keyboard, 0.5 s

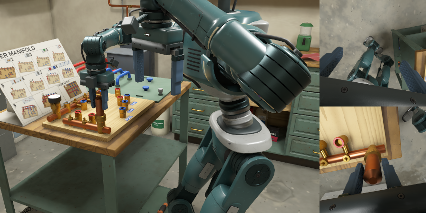R -212 411 999, 0 100 0, 92 0 -40, 35. L -8 213 648, 0 100 -1, -67 0 74, 110. Base. Camera 1399, 0 39 92, 100 0 0

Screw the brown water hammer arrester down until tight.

R> e1 x11
